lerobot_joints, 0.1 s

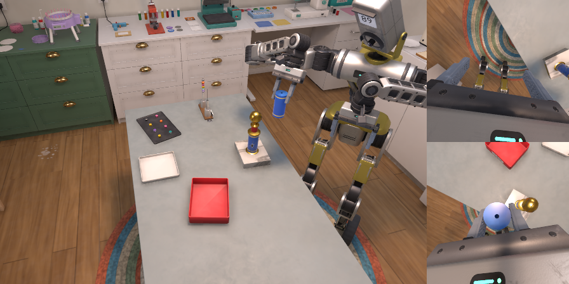R joints 94 57 -59 119 -95 108 -120, 426 -242 1150, 44 -2 -90, -5 -100 0, 44. L joints 108 17 -90 80 -73 98 -115, 464 39 1103, 0 0 -100, 0 -100 0, 110. Torso joints 418. Base. Camera 1430 112 1787, -64 -42 -64, -55 83 0
{"right_j1.pos": 94.0, "right_j2.pos": 57.1, "right_j3.pos": -58.8, "right_j4.pos": 119.2, "right_j5.pos": -95.0, "right_j6.pos": 107.6, "right_j7.pos": -119.5, "right_grip.pos": 40, "left_j1.pos": 108.5, "left_j2.pos": 16.5, "left_j3.pos": -89.7, "left_j4.pos": 80.0, "left_j5.pos": -73.3, "left_j6.pos": 98.5, "left_j7.pos": -115.2, "left_grip.pos": 100, "t1.pos": 418.1, "forward.pos": 0.0, "left.pos": 0.0, "turn_left.pos": 0.0}

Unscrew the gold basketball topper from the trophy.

{"right_j1.pos": 94.0, "right_j2.pos": 57.3, "right_j3.pos": -58.8, "right_j4.pos": 119.2, "right_j5.pos": -94.9, "right_j6.pos": 107.6, "right_j7.pos": -119.6, "right_grip.pos": 31, "left_j1.pos": 108.5, "left_j2.pos": 16.4, "left_j3.pos": -89.6, "left_j4.pos": 80.1, "left_j5.pos": -73.4, "left_j6.pos": 98.4, "left_j7.pos": -115.0, "left_grip.pos": 100, "t1.pos": 418.1, "forward.pos": 21.6, "left.pos": -1.3, "turn_left.pos": -7.3}
